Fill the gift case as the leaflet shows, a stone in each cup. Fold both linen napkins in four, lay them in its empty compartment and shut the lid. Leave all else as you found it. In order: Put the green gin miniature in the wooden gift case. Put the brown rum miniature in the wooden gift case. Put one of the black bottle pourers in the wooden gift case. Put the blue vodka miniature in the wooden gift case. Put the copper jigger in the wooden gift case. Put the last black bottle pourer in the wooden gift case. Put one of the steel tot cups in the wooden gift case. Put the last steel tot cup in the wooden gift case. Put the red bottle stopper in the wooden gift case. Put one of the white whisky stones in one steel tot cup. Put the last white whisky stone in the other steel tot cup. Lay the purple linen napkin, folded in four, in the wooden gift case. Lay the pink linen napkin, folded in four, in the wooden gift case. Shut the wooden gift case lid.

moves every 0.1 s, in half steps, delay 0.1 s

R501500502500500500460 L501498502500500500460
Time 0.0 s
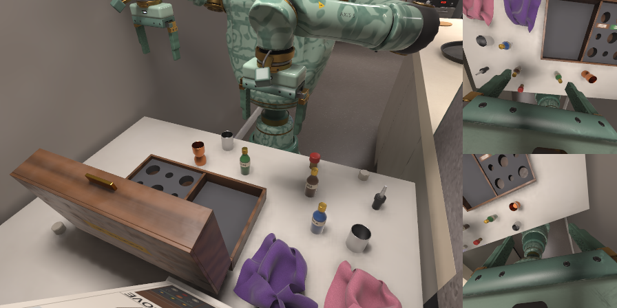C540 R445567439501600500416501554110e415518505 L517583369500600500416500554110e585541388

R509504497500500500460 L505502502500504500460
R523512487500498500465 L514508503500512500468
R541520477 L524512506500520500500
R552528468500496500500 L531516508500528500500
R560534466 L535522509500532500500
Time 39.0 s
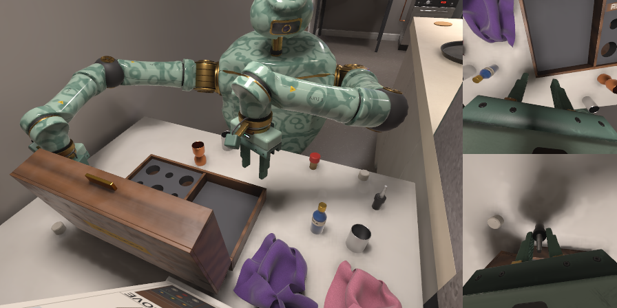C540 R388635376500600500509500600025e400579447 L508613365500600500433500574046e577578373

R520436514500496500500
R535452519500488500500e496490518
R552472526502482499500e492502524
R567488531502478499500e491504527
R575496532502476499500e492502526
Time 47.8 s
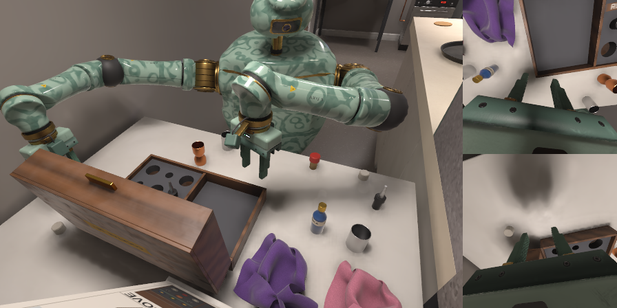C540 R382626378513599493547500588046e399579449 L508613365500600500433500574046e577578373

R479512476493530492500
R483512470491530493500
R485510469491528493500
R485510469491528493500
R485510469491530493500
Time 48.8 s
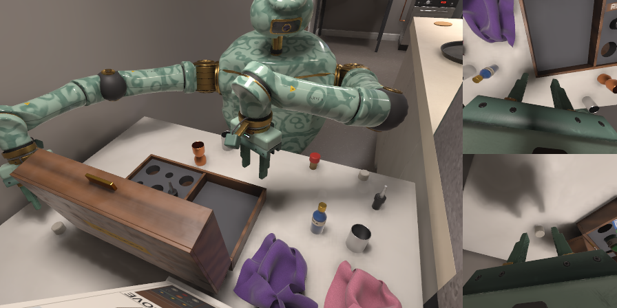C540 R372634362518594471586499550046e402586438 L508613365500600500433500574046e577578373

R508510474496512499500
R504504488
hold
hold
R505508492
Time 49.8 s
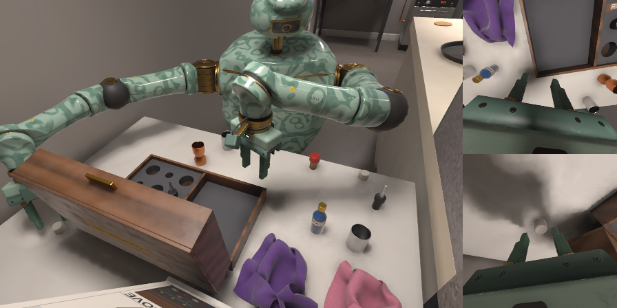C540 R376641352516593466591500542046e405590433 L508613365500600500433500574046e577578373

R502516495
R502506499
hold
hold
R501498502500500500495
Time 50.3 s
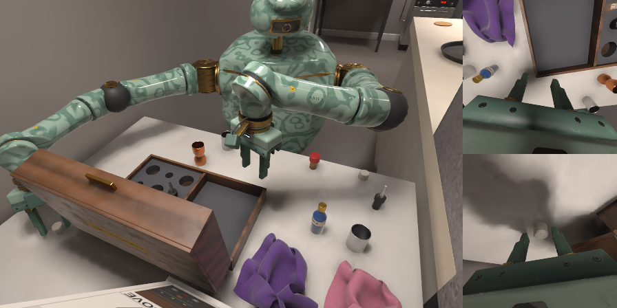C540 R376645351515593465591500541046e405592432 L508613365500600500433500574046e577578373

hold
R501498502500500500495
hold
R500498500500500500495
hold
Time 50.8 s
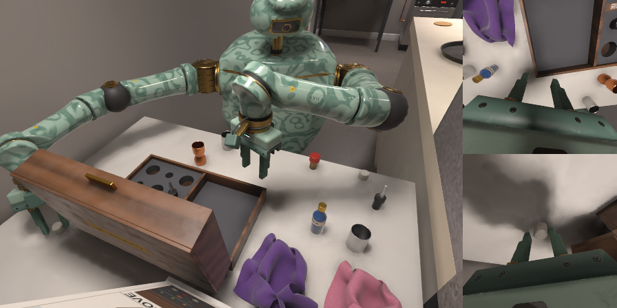C540 R377645351516593466591500541036e405592432 L508613365500600500433500574046e577578373

R501498502500500500495
hold
R501498502500500500495
hold
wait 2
R493482509
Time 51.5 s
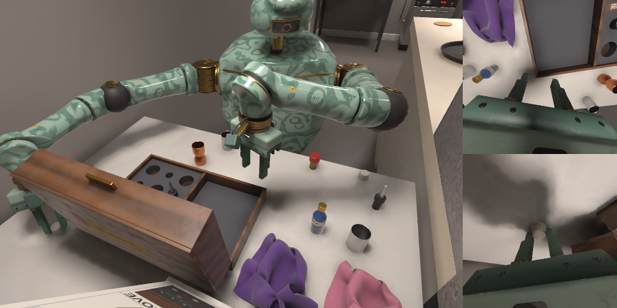C540 R376645351516593466591500541027e405592432 L508613365500600500433500574046e577578373

R486462520500498500500
R483450530501496502500
R486450537503492503500
R495462540506482504500
R506476540508474505500
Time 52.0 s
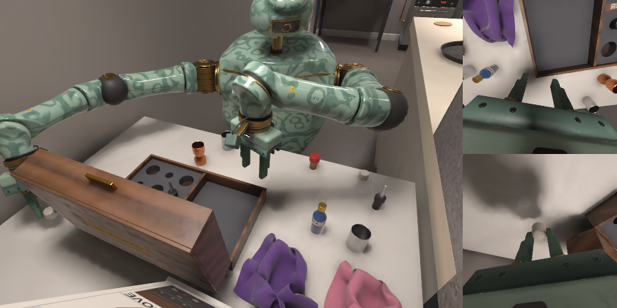C540 R373635357516593468589501546027e403588436 L508613365500600500433500574046e577578373

R510484539509472507500
R510486541509472507500e492478520
R512484540509470507500
R512484540509470507500
R510486541509470507500
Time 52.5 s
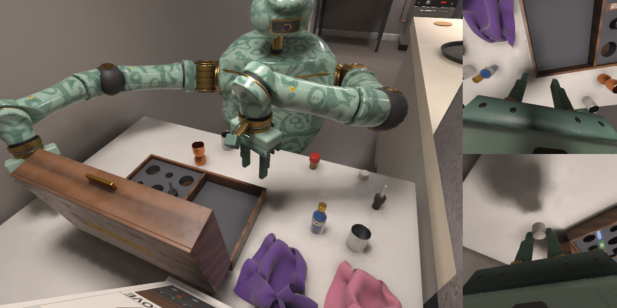C540 R376631368516596479573502568027e401583442 L508613365500600500433500574046e577578373

R510486539509470507500
R513484536509472507500
R520484531509472507500
R527484522507470508500
R533484516503470509500
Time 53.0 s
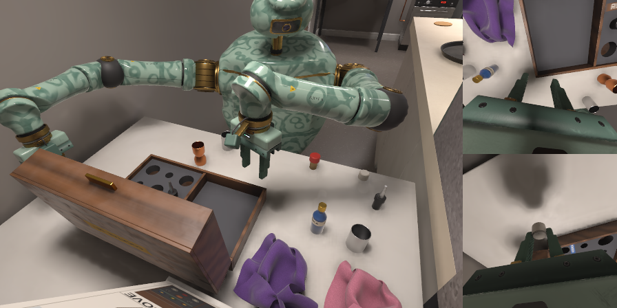C540 R380627377514599491551501586027e399579448 L508613365500600500433500574046e577578373

R538482510503470509500
R539482509503470508500
R541484507503470508500
R539484507503470508500
R539484507503470508500
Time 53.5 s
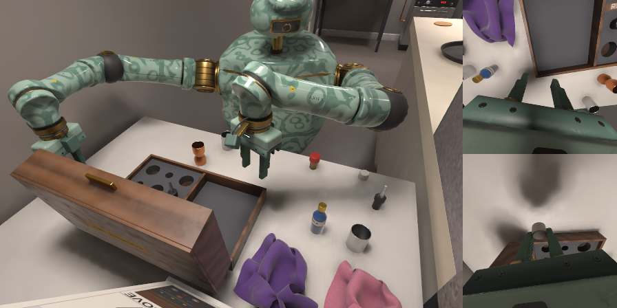C540 R390623379507600496525502597027e399576451 L508613365500600500433500574046e577578373

R539484509503470509500
R541484508503470509500
R547484506503472508500
R561484504501472504500
R575486503500472500500
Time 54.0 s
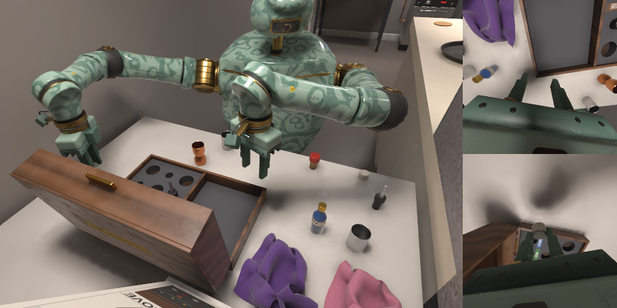C540 R402619380500600500497500600027e400573452 L508613365500600500433500574046e577578373

R584488502502472499500
R587488500502474499500
R589488500500474500500
R587488500499472498500
R585490501499472498500
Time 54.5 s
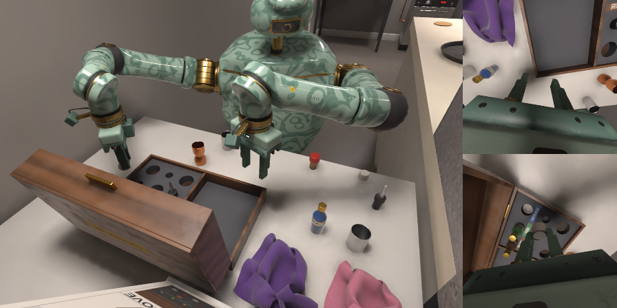C540 R425616380499600500471500596027e402569448 L508613365500600500433500574046e577578373

R585490501500474500500
R577490500502476499500
R564490500501480497500
R549492501499484498500
R534494500499490498500e513486489
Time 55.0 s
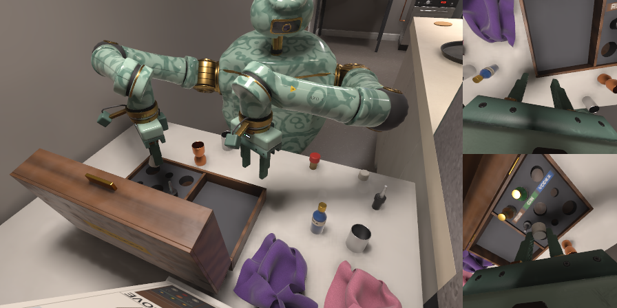C540 R445613379499600500450500587027e407566441 L508613365500600500433500574046e577577373

R520496501500494500500e509488495
R507498502500498500500
hold
hold
R500498500
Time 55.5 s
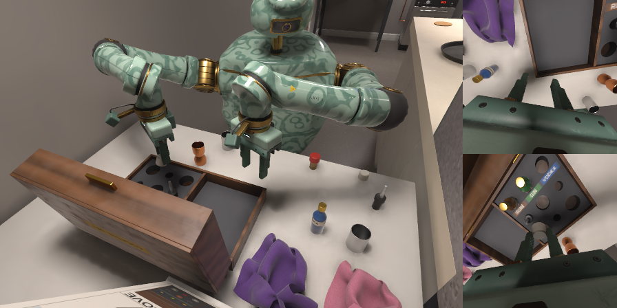C540 R449613379500600500447500585027e409564439 L508613365500600500433500574046e577577374

R502498499 L504498501 B500500499
R506498498 L506498500500498500500 B500500497
R511498494500498500500 L510500498 B500499495
R514498491500496500500 L515500499500498500500 B500499493
R516500490500496500500 L516498498500496500500 B500499492
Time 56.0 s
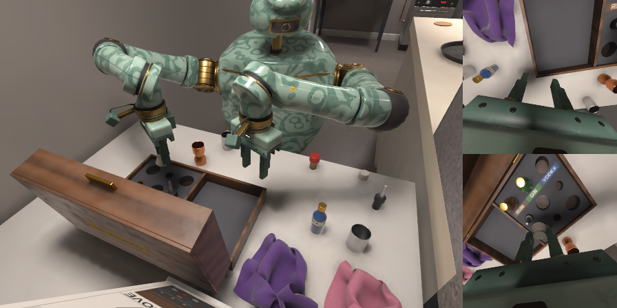C540 R449613379500600500447500585027e409564439 L508613365500600500433500574046e577577373

R519500489498496501500 L522498496500496500500 B500499490
R522498486498496501500 L526498495500496500500 B499499488
R524498483500494500500 L528498494500494500500 B499499486
R527498482500494500500 L530498495500492500500 B500498484
R531498480500494500500 L533498492500492500500 B500498483
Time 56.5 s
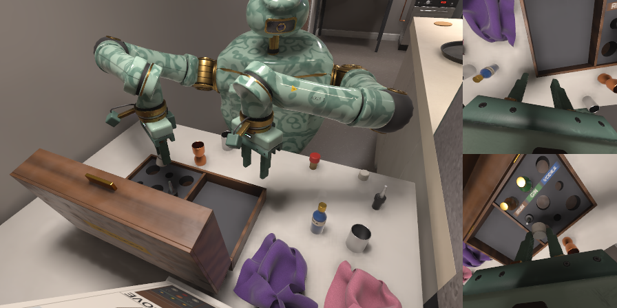C540 R449613379500600500447500585027e410563439 L508613365499600500432499574046e578577371

R534498477499492498500 L535500492500494500500 B499498482
R537498478497492499500 L540498492500492500500 B499498481
R538498476498492501500 L542498493499492498500e537504497 B500498479
R539500473500490500500 L543498491499492498500 B500498478
R541500472500490500500 L543500491500490500500 B499497478
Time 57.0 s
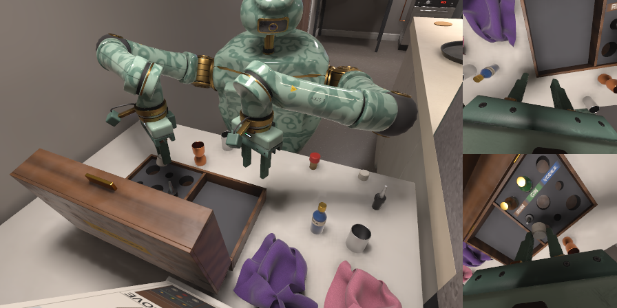C540 R449613379500600500447500585027e412561440 L508613365500600500433500574046e578577367

R542498474500492500500 L546498492500490500500 B499497477
R542498474498492501500 L549498493500492500500 B499498476
R542498470498490501500 L547500489502492499500 B500498476
R544498469500490500500 L547500489502490499500 B500497476
R543498472499490498500 L547498489500490500500 B499497477
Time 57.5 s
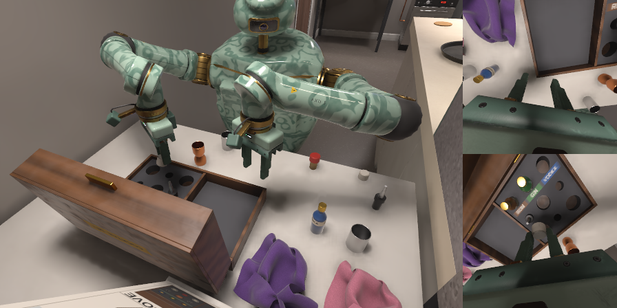C540 R449613378499600500447500585027e415561442 L508613364499600500433499574046e578577364

R544498474497490499500 L548498491499490498500 B499497476
R543498472498490501500 L548498491499490498500e541504502 B499498476
R540500471500492500500 L545500490500490500500 B499498477
R541500472500492500500 L545500490500492500500 B500497478
R540498475498492501500 L542496493500492500500 B500497479
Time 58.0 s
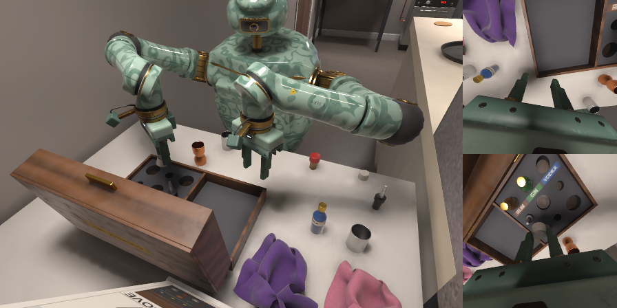C540 R449613379500600500447500585027e418561444 L509613364499600500432499573046e578578361

R536498476498492501500 L538498495500492500500 B499498479
R537498478500492500500 L538500493500492500500 B499498481
R535498479500492500500 L537498491500492500500 B500498482
R529500479500492500500 L533498492499494498500 B500498483
R526500482500494500500 L530498495499494498500 B500499485
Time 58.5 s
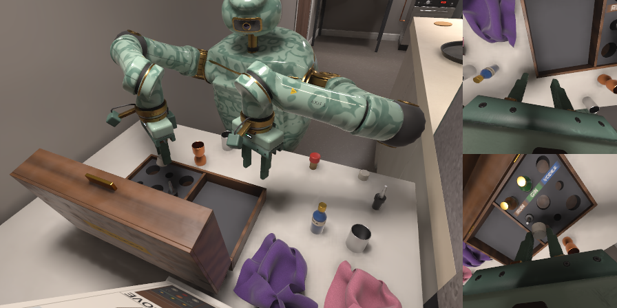C540 R449613379500600500447500585027e423561446 L508613364499600500432499574046e578578360

R524498485500494500500 L526498497502494499500 B499499486
R524498485 L526500495502496499500 B499499488
R519498489498496501500 L520500497500496500500 B500499490
R514498491 L516498496 B500499491
R512498493500498500500 L512498498500498500500 B500499493
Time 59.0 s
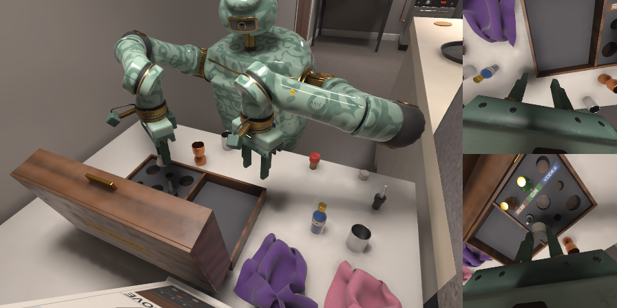C540 R449613379500600500447500585027e426562447 L508613364499600500432499574046e577578359

R509498497500498500500 L511498500 B500499496
L506500500500498500500 B500500498
R502500499
hold
L501498502
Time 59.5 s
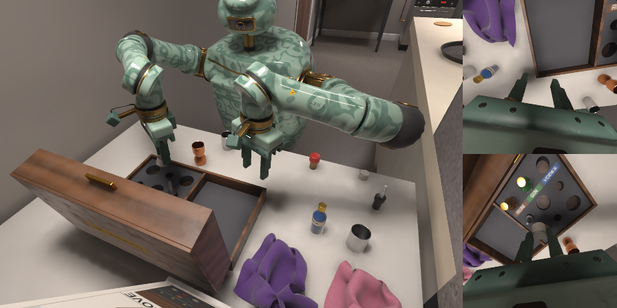C540 R449613379500600500447500585027e427562447 L508613364499600500432499574046e577578359

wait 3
R501500502 L501500502
Re500498500 Le500498500
R500500500e503494501 L500500500e501496502
Re504492501 L500500500e501494504
Re504490501 Le501492504
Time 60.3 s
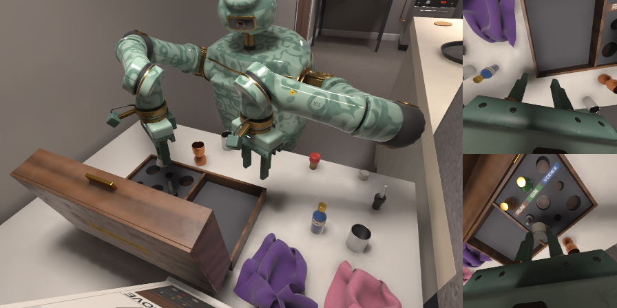C540 R449613379500600500447500585027e427561447 L508613364500600501432499574046e577578359

Re505488502 Le504490505
Re505488502 Le505488507
Re507484502 Le505486507
R501500502e507486502 Le505488507
Re507486502 Le503488508
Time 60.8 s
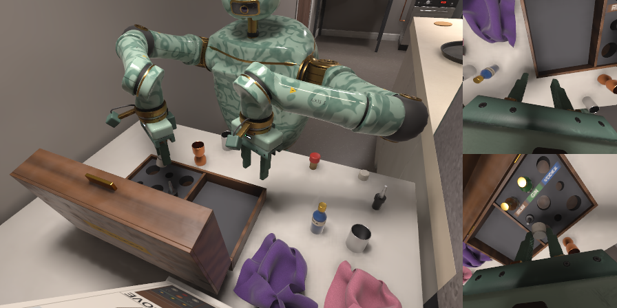C540 R449613379500600500447500585027e429558448 L508613364500600500432499574046e578575361

R500498500e510484503 Le503484509
Re510484503 Le503482509
Re510482503 Le503482509
R500498500e510484503 Le503484509
Re511484502 L500498500e503484509
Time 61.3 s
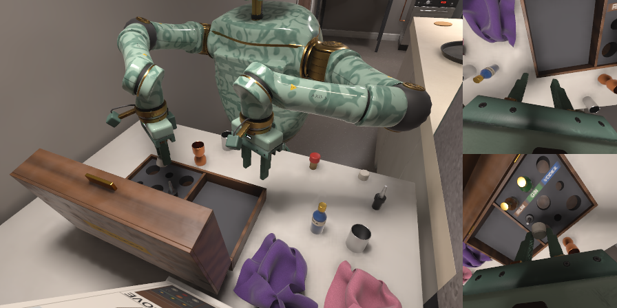C540 R449613379500600500447500585027e431553449 L508613364500600500432500574046e579570363

Re511484502 Le503482509
Re510488503 Le503486508
R500498500e507490502 L499498503e502488506
Re505492502 Le502490506
R501496502 L500496500
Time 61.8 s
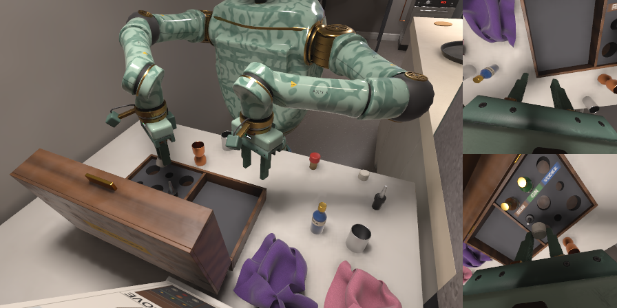C540 R449613379500600500447500585027e434550449 L508613364500600500432500574046e580566365

R501494502
L501498502
R500496500
hold
hold
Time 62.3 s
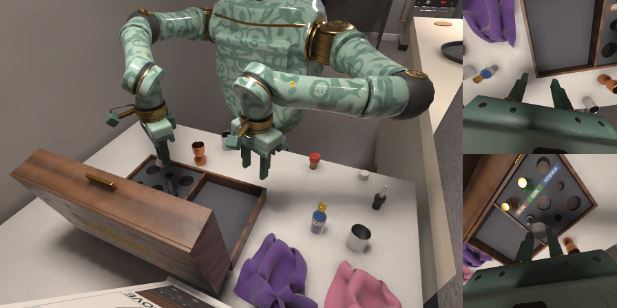C540 R449613379500600500447500585027e434549449 L508613364500600500432500574046e580565366

hold
L504498499 B500500499
L508498499500498500500 B500500497
L511498500 B500500495
L512498498500496500500 B499500493
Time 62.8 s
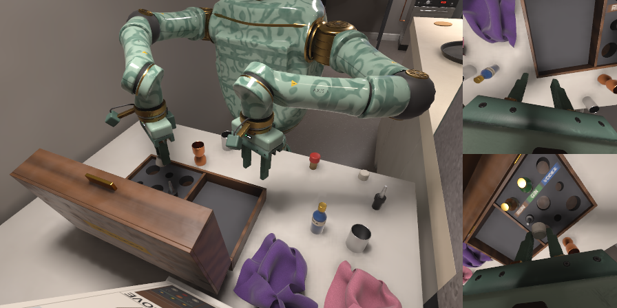C540 R449613379500600500447500585027e434549449 L509613364500600500432500574046e580565366

L516498496 B499499491
L520498497500496500500 B499499489
L522498496500494500500 B499500488
L526500495500494500500 B499500486
L530500494500494500500 B499499485
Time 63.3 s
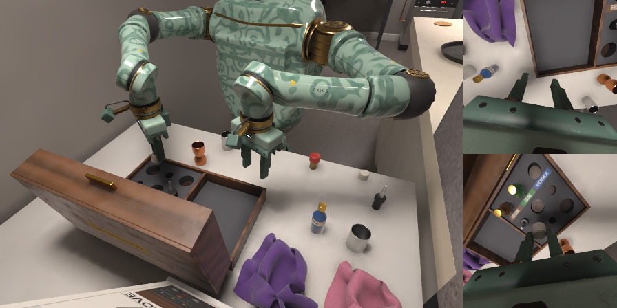C540 R445613383500600500450500587027e433549453 L508613365500600500432499573046e580565365

L531498493500494500500 B499499483
L534498494500492500500 B499499481
L536498493500492500500 B499499481
L537500491500492500500 B499499480
L540500492500492500500 B499499479
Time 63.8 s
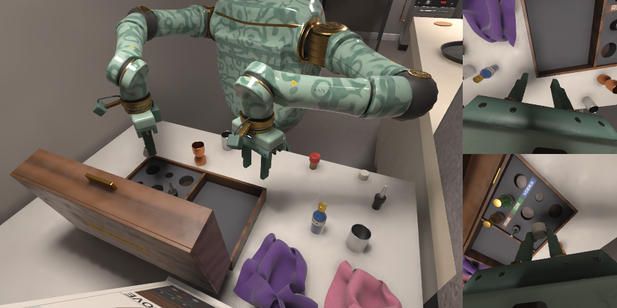C540 R437613389500600500456500590027e430549461 L509613364499600500432499573046e581565364

L542498491500490500500 B498499478
L542498491500490500500 B498499477
L543498491500490500500 B498499476
L543500491499492498500 B498499476
L543500491501492497500 B499499476
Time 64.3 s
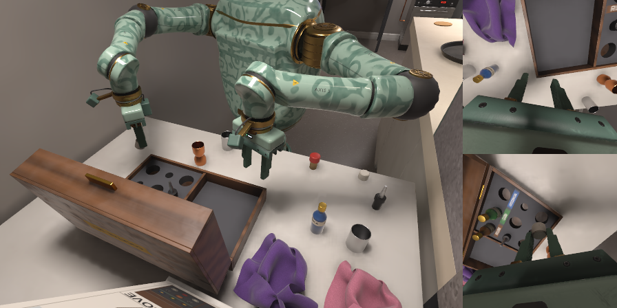C540 R429613399500600500464500593027e428549471 L509613364499600500432499573046e581565364

L545500490502490499500 B499499476
L545500490500490500500 B498499476
L544498493500490500500 B498499476
L542498493500490500500 B499499477
L542500491500492500500 B499499477
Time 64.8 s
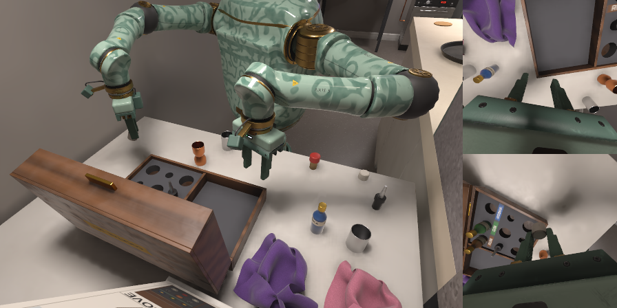C540 R421613410500600500473500596027e426549481 L509613364499600501432499573046e581564365

L539500490499492498500 B498499478
L539498490499492498500 B498499479
L538498493500492500500 B499499480
L533500492500492500500 B499499481
L531500493500492500500 B499499483
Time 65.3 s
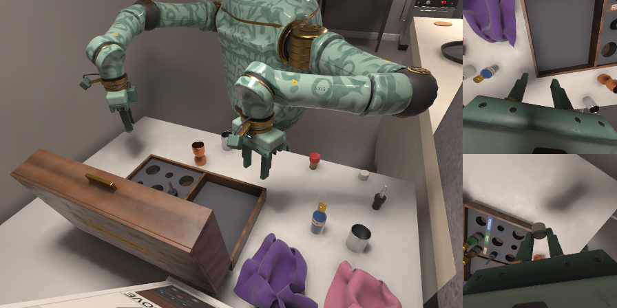C540 R414613420500600500481500598027e426549491 L509613365499600500432499574046e581564366

L531498493500494500500 B499500484
L528498494500494500500 B499500485
L524500496500494500500 B499499486
L520500497500496500500 B499499488
L518498496500496500500 B499500490
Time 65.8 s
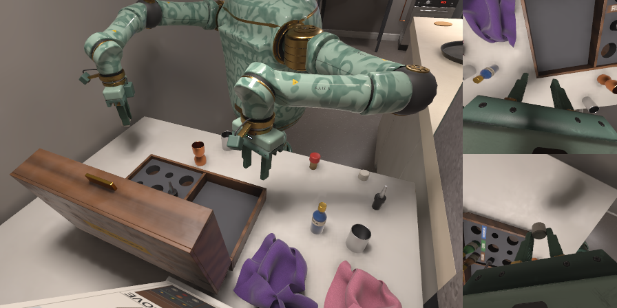C540 R410613428500600500487500599027e426549498 L509613364499600500432499573046e581563367

L516498496 B499500492
L514500497500498500500 B500500494
L508500499 B500500496
hold
hold
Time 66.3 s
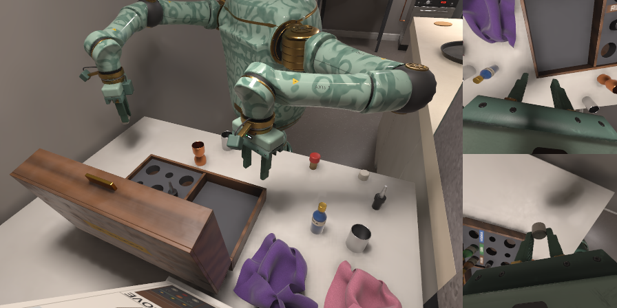C540 R408613432500600500490500599027e426549501 L508613364499600500432499574046e581563368

hold
L519502493500500500506
L537504485
L557506475
L569508469
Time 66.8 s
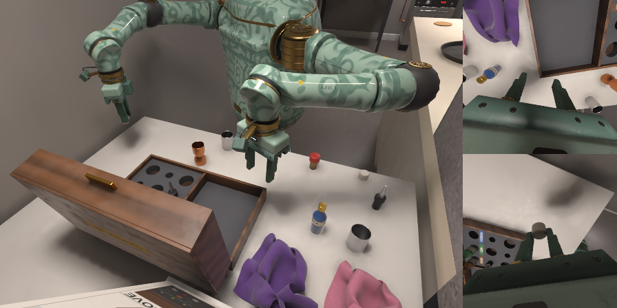C540 R408613432500600500490500599027e426549501 L512613363499600500433499574052e585563370

L575508467
L576508468499500498500e549504542
L575508467e547508542
L573508467e537508538
L566508470
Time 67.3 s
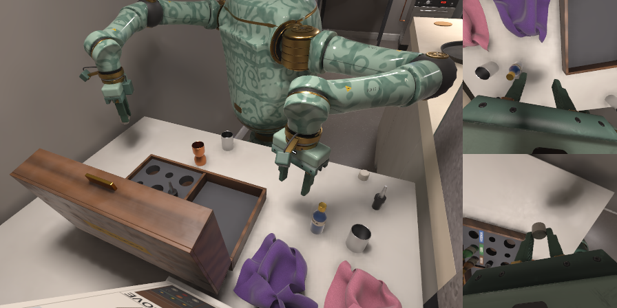C540 R408613432500600500490500599027e426549501 L532616354499600500433499574052e599563381

L557506475
L543504483
L529502487
L514500493
L506500498
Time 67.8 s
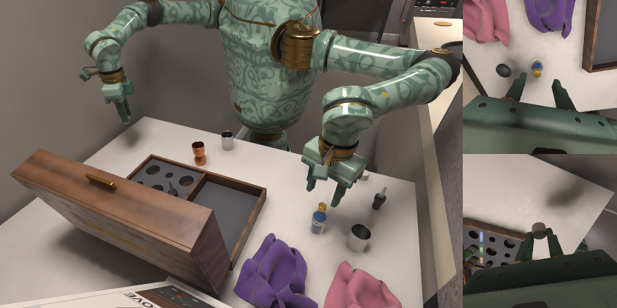C540 R408613432500600500490500599027e426549501 L546618347499600500433499574052e605564388

hold
hold
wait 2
L499498503
hold
hold
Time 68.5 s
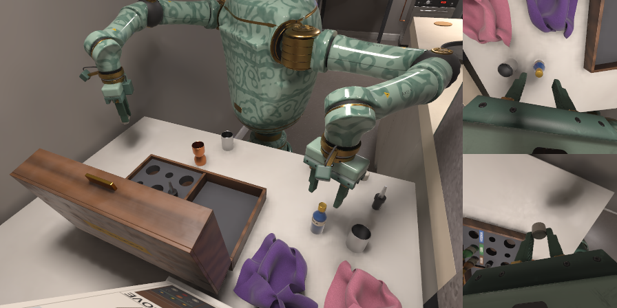C540 R408613432500600500490500599027e426549501 L546618347500600500433500574052e605564388

L500500500
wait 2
L499524498e497512497
L501550496499500498500e499520498
L501558496e497520497
L500558500
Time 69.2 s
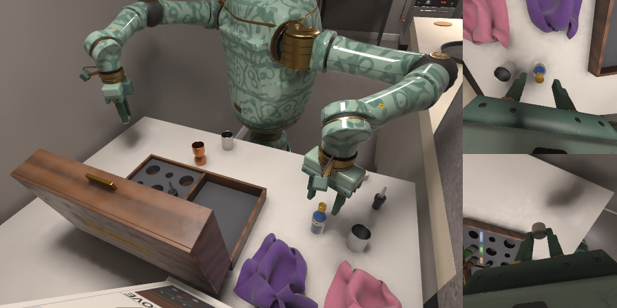C540 R408613432499600500490500599027e426549501 L546625346501600500433500574052e605566388

L501558502
L500552500
L500532500
L500510500
hold
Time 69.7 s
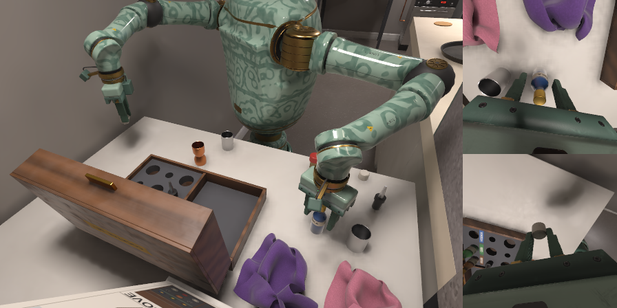C540 R408613432500600500490500599027e426549501 L546638346501600500433500574052e604568386

L501498502
L501498502500500500495
hold
L501498502500500500495
hold
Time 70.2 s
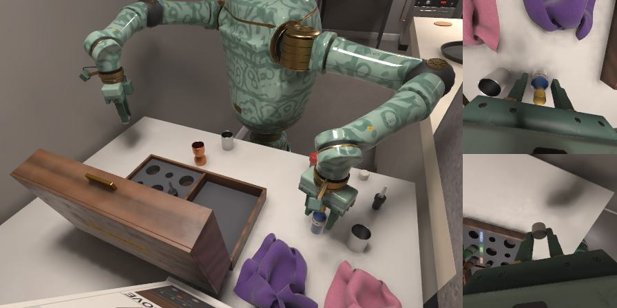C540 R408613432500600500490500599027e426549501 L546637346501600500433500574042e604568386

L500500500500500500495
hold
L500500500500500500495
hold
L501498502500500500495
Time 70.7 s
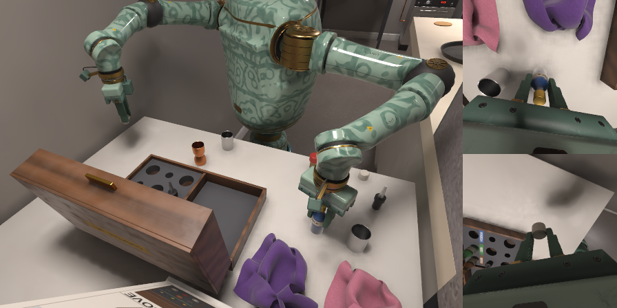C540 R408613432500600500490500599027e426549501 L546638346501600500433500574032e604568386

hold
hold
hold
L500476500499500503495e504502505
L498452501e507498508
L497432503e503486503
